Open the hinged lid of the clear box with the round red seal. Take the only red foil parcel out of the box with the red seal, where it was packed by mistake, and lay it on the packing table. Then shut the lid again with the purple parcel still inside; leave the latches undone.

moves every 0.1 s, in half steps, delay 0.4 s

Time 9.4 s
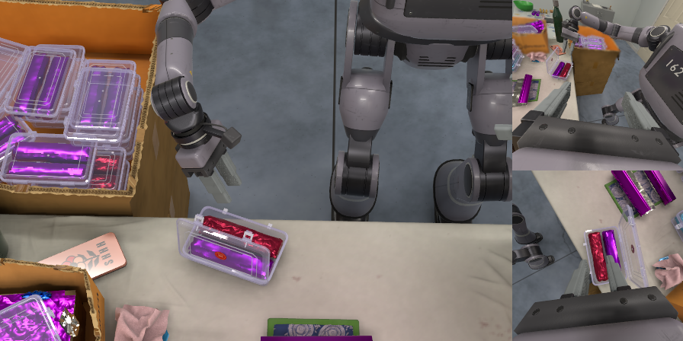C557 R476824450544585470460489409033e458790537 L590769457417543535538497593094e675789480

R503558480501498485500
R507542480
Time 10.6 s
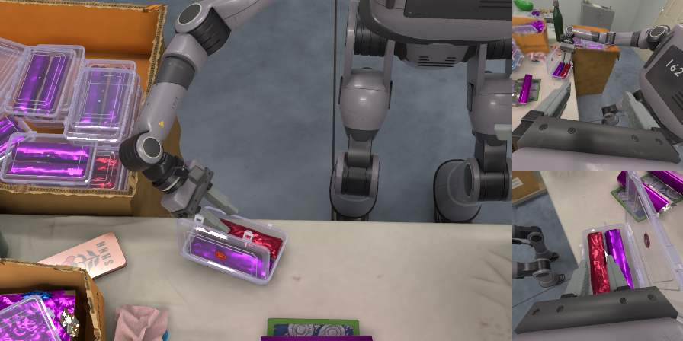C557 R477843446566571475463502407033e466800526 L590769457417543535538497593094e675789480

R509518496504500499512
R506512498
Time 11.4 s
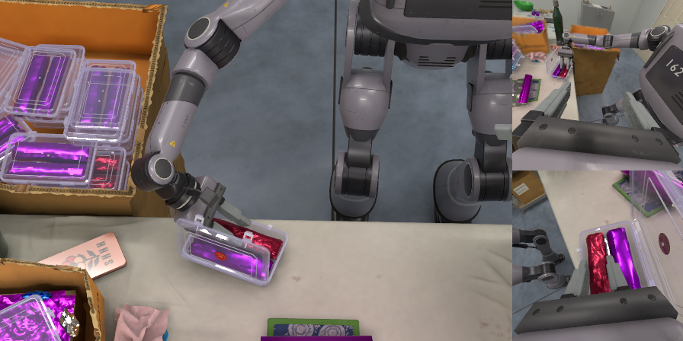C557 R481849443568570479462509408043e470802521 L590769457417543535538497593094e675789480

hold
hold
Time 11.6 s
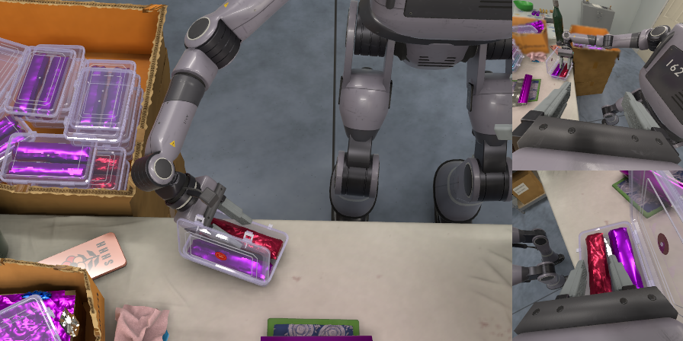C557 R481849443568570479462509408043e470802521 L590769457417543535538497593094e675789480

hold
hold
hold
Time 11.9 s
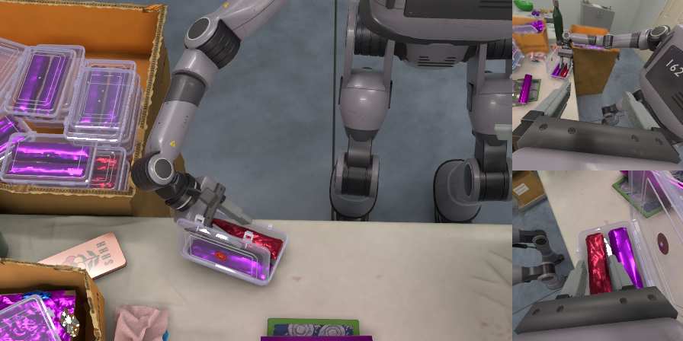C557 R481849443568570479462509408043e470802521 L590769457417543535538497593094e675789480

R501502502
R503504503
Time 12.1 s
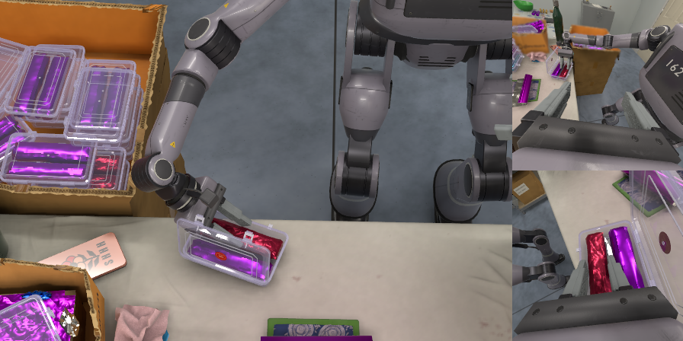C557 R482850443568570479462510408037e470802521 L590769457417543535538497593094e675789480

R504506505
R503510503
R503512501
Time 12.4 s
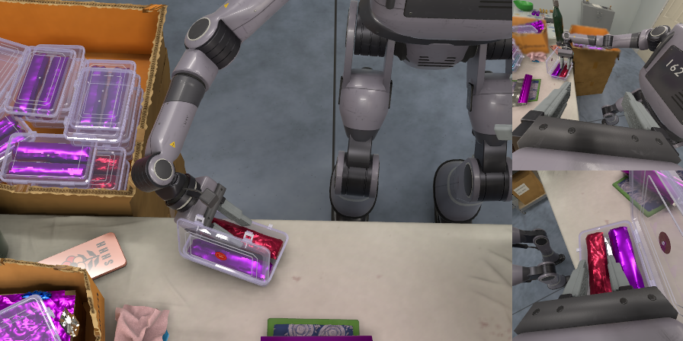C557 R482850443568570479462510408037e470802521 L590769457417543535538497593094e675789480

R503514501501500502504
hold
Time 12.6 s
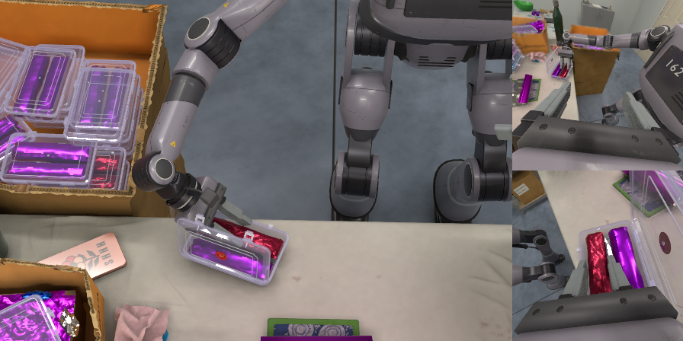C557 R482850444568570479462510408037e470802522 L590769457417543535538497593094e675789480

hold
R501514502
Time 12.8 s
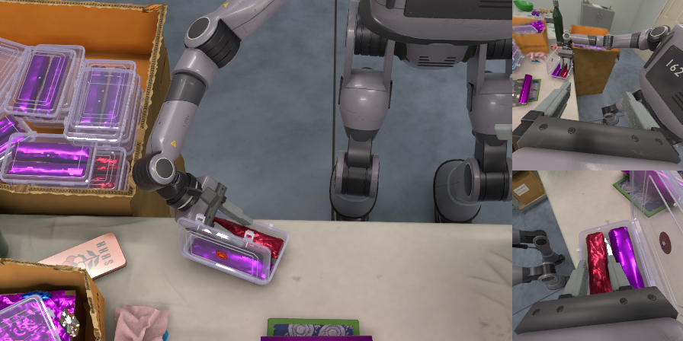C557 R482850444568570479462510408037e470803522 L590769457417543535538497593094e675789480

R500516500
R500514500495500504500
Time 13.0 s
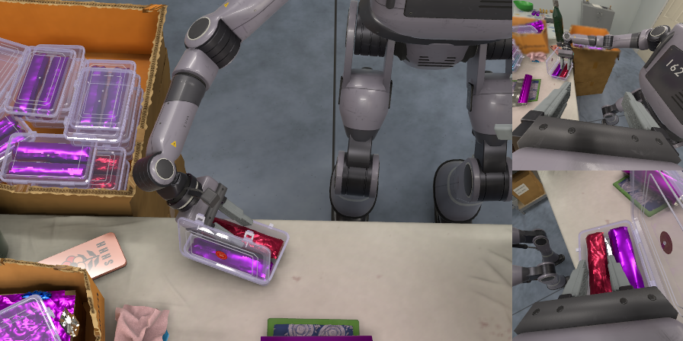C557 R482850444568570479462510408038e470803522 L590769457417543535538497593094e675789480

R500514500489500506500
R501510502487500505500
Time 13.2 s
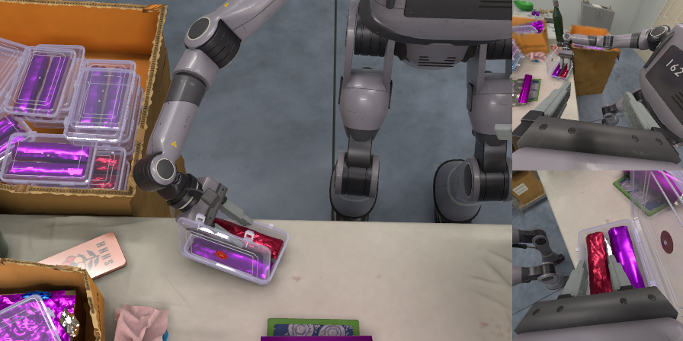C557 R482851444568570479462510408040e470803522 L590769457417543535538497593094e675789480

R501508502489500504500
hold
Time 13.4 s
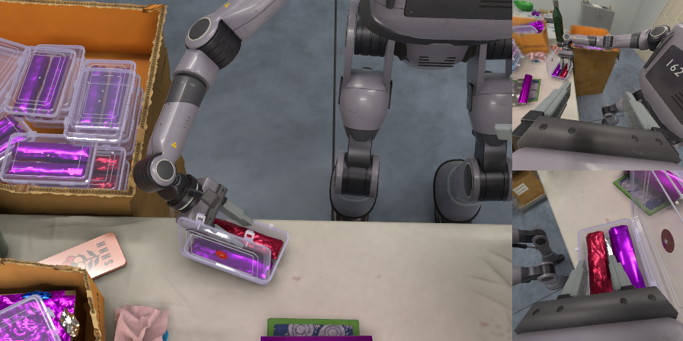C557 R482852444568570478462508408040e470803523 L590769457417543535538497593094e675789480

hold
R501510502499500503495
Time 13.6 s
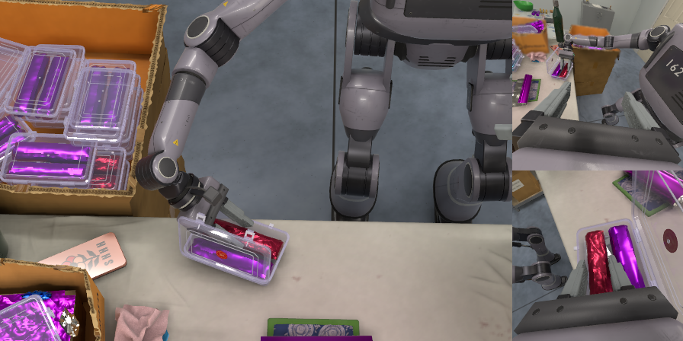C557 R482852444566570474462503408040e469804525 L590769457417543535538497593094e675789480

hold
hold
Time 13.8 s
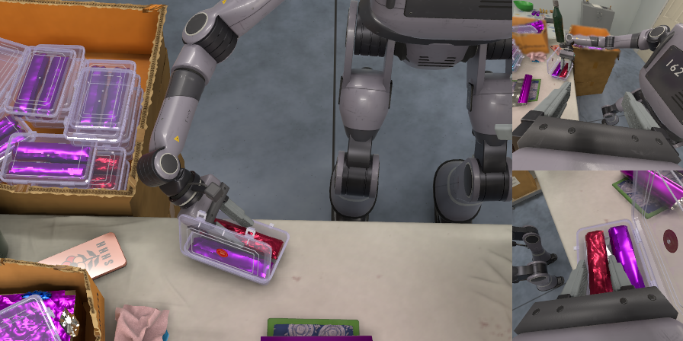C557 R482852444566570473462500408040e468804526 L590769457417543535538497593094e675789480

hold
hold
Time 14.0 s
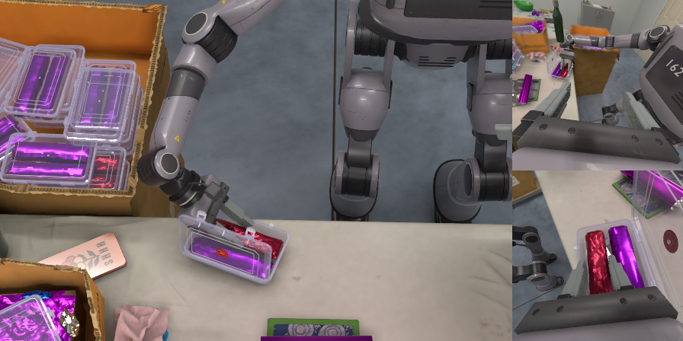C557 R482852444566571473462500408040e468804526 L590769457417543535538497593094e675789480

hold
R500510500497500499500
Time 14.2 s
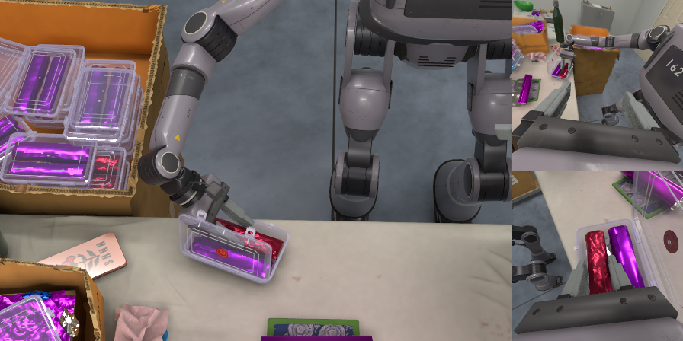C557 R482852444565571473462500408040e468804527 L590769457417543535538497593094e675789480

R502510499496500495500
R502510499494500489500
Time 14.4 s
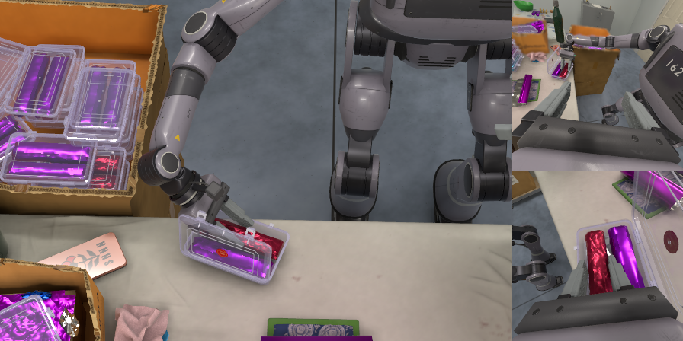C557 R482852444565571473461500408039e468804527 L590769457417543535538497593094e675789480

R502508499491498482500
R504504499490498478500
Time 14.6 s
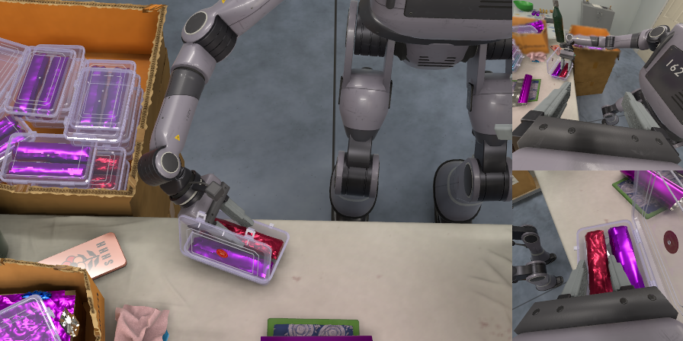C557 R482852444566570472461500408039e468804527 L590769457417543535538497593094e675789480

R504506499490498480500
R502504499492498486500
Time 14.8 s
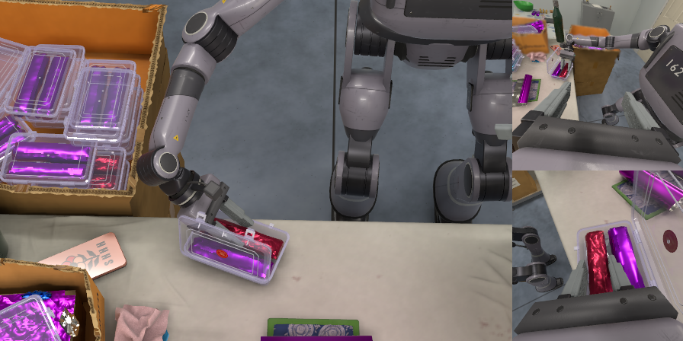C557 R482851444568568471461500408039e468805527 L590769457417543535538497593094e675789480

R503496501495498493500
R503484501
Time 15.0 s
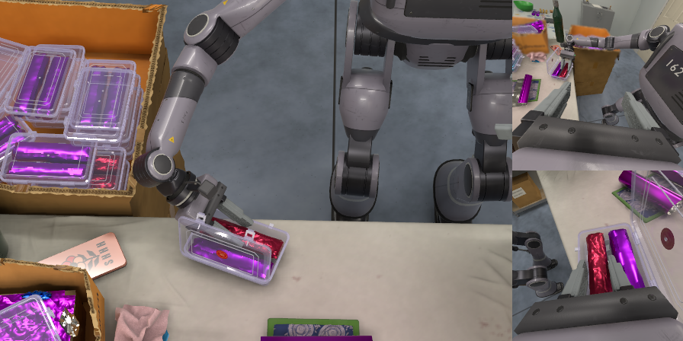C557 R482851444573561469461500408039e469806526 L590769457417543535538497593094e675789480

R503468501
R501454504
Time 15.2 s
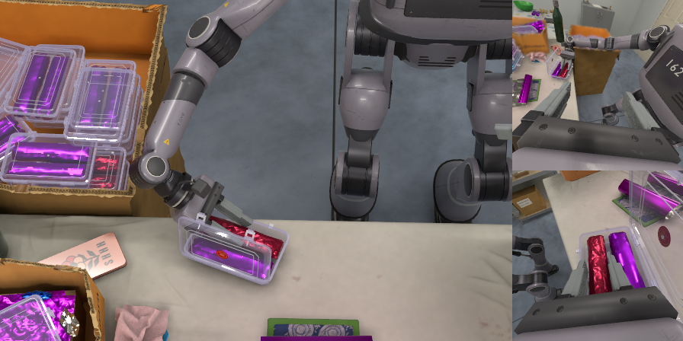C557 R482850444576556468461500408039e470806525 L590769457417543535538497593094e675789480

R504452509
R505458513
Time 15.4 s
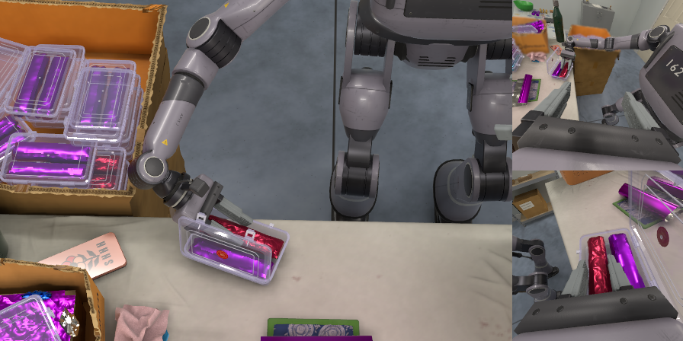C557 R483849444577555468462500407038e470806526 L589769457417543535538497593094e675789480

R504476509
R501492502
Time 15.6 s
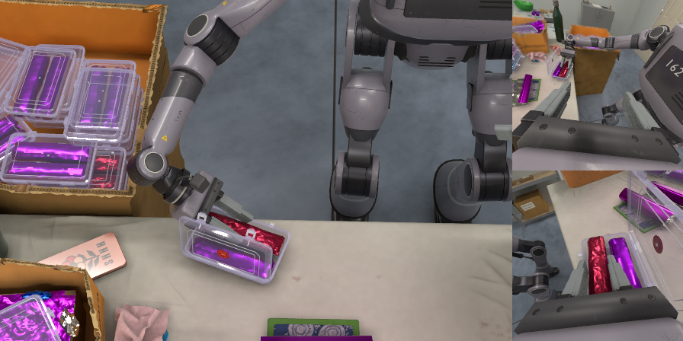C557 R483844444577555468462499408038e468805528 L590769457417543535538497593094e675789480

hold
hold
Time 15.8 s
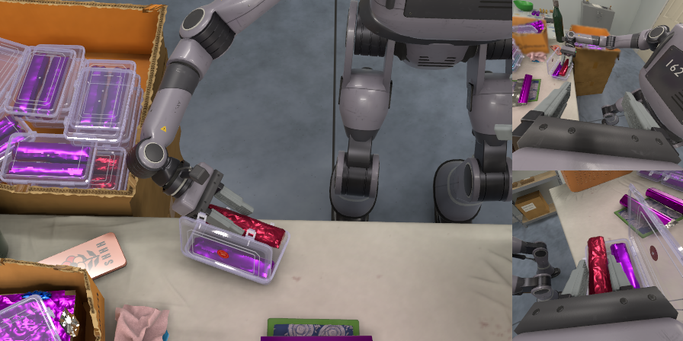C557 R483839446577555468462499408038e466803531 L590769457417543535538497593094e675789480

R526500495
R555500486500502500500
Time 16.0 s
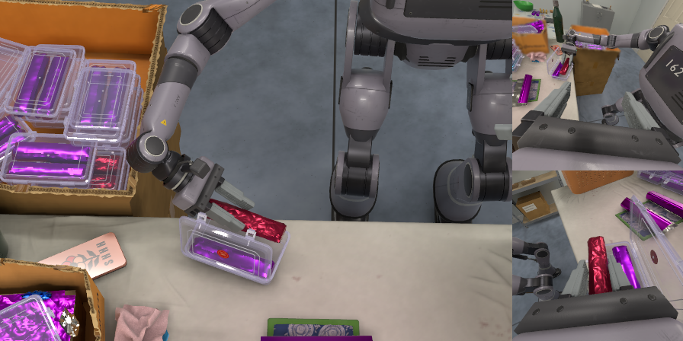C557 R483838446577555468462499407038e466803531 L590769457417543535538497593094e675789480

R580500480
R592498478501502502500
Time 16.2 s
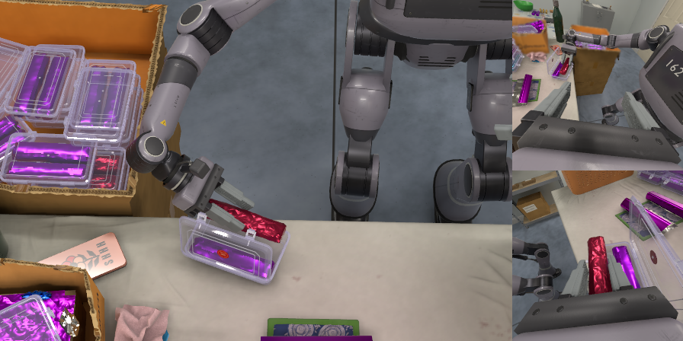C557 R483838446577555468462499407038e466803531 L590769457417543535538497593094e675789480

R600498477e522524485
R602498475
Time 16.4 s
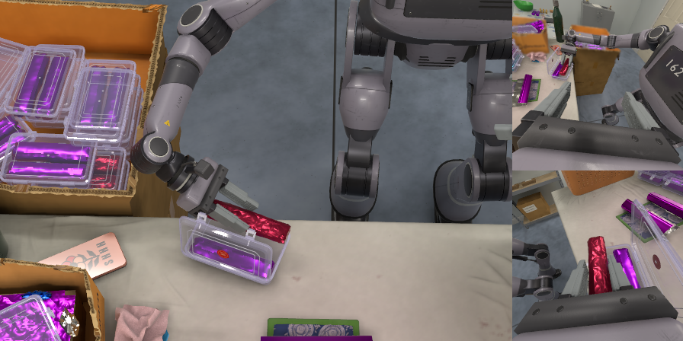C557 R489838444577555468462499408038e466804531 L589769457417543535538497593094e675789480

R600502475500502500500
R597506474501502502500
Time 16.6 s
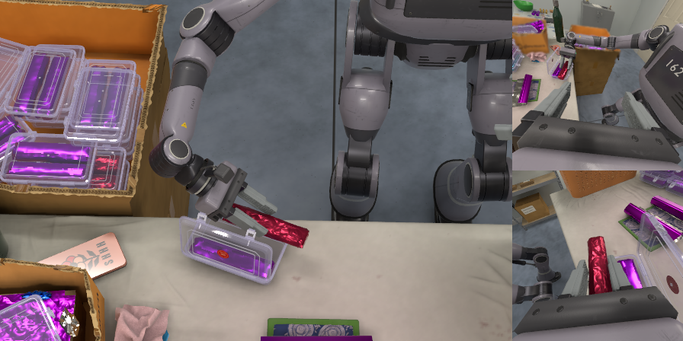C557 R499838442576556467461499408038e468806531 L589769457417543535538497593094e675789480

R589518475
R578532475
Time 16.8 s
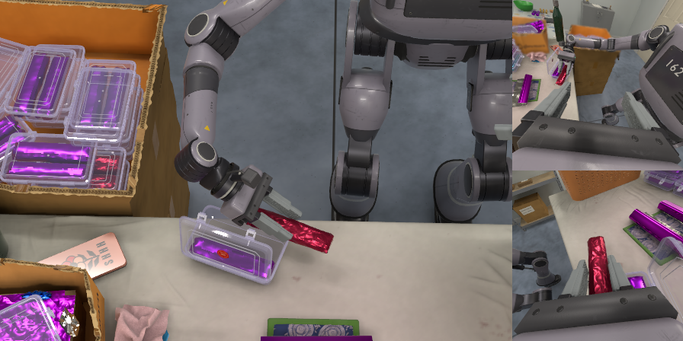C557 R510838438576556467461500408038e471809528 L590769457417543535538497593094e675789480

R564544478502502499500
R551548481
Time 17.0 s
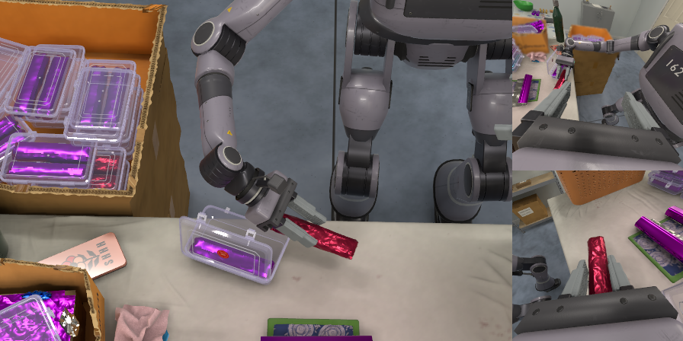C557 R521839435575557467460500408038e474811525 L589769457417543535538497593094e675789480

R529540487
R511530496
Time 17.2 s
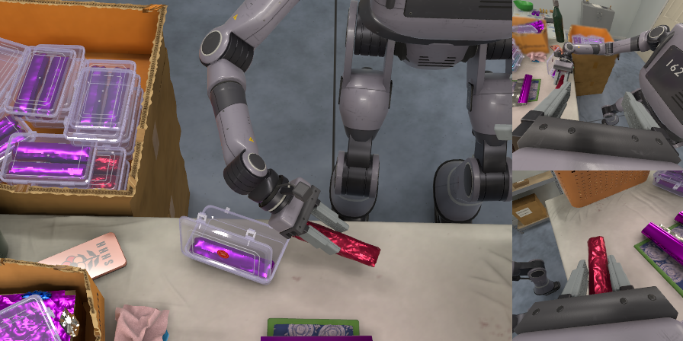C557 R528841433575557467460500408038e476812523 L590769457417543535538497593094e675789480

R502516499
hold
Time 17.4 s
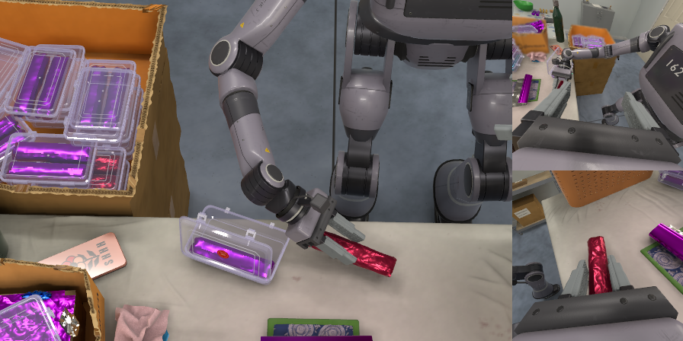C557 R536848430575557467460501409038e483816519 L590769457417543535538497593094e675789480

hold
R500500500500500500516
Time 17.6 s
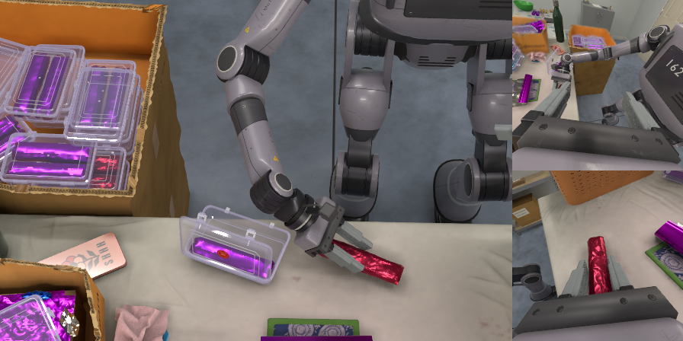C557 R538851429575557467460500409038e484817518 L590769457417543535538497593094e675789480

hold
hold
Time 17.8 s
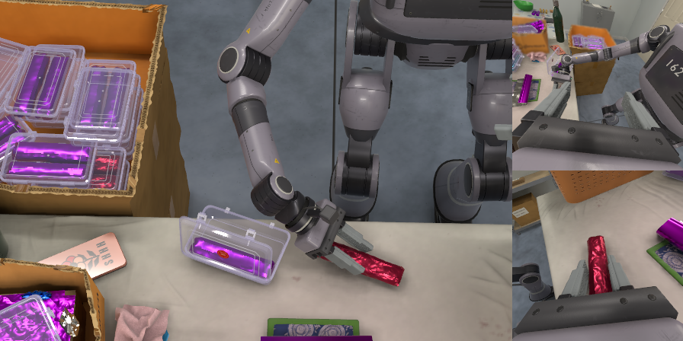C557 R538852429575557467460500409038e485817518 L590769457417543535538497593094e675789480

hold
hold
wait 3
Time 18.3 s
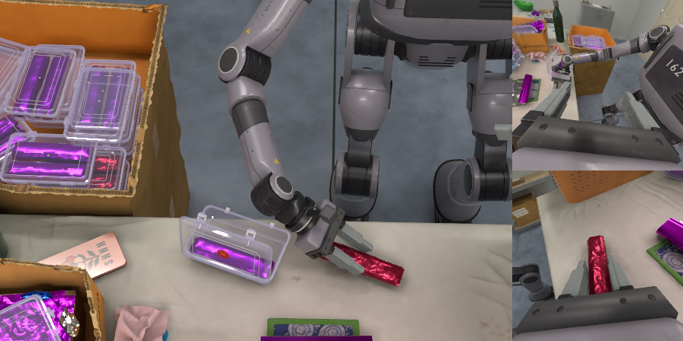C557 R538852429575557467460500409049e485817518 L590769457417543535538497593094e675789480

R498474501
R496450501499500503500
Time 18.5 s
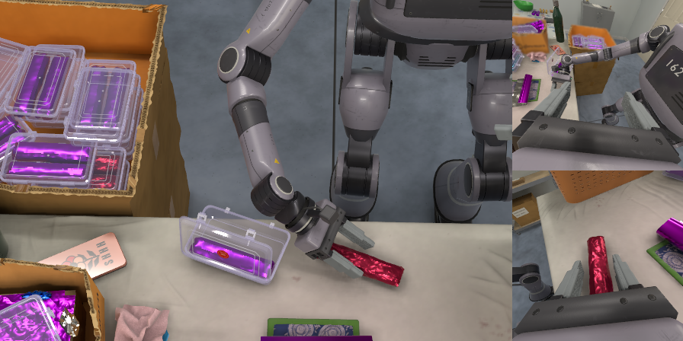C557 R538852429575557467460500409054e485817518 L590769457417543535538497593094e675789480

R484436504500502513500
R471434509500504522497
R459444511500506528500
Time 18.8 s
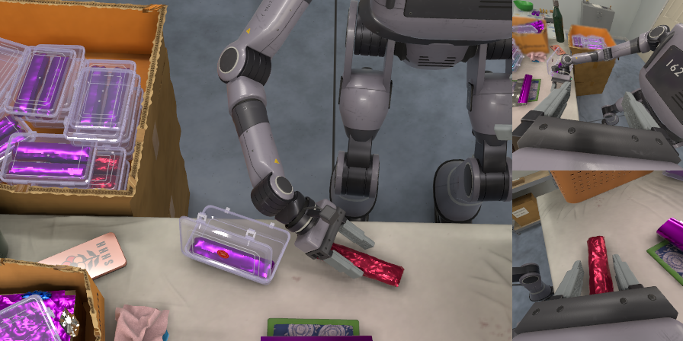C557 R538850429575557467460501409054e484816518 L589769457417543535538497593094e675789480

R456458513499506532500
R452462514500506534500
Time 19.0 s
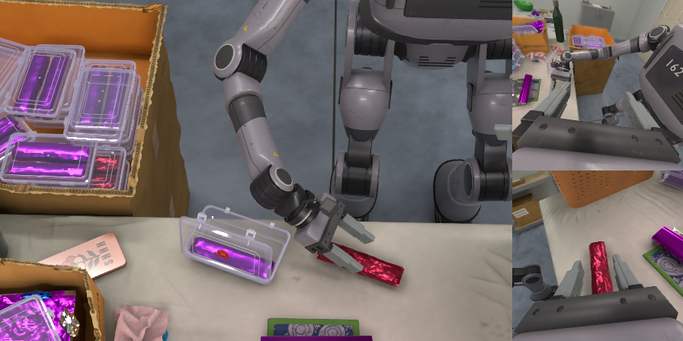C557 R536843430573560466459499409054e481813518 L590769457417543535538497593094e675789480

R450462515501506536497
R451462512501506536500
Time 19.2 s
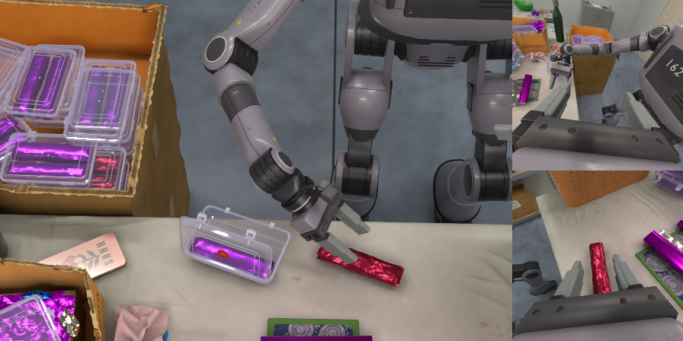C557 R532836431565567465457494410051e476808519 L590769457417543535538497593094e675789480

R451462512500506534500
R447460512500506534500
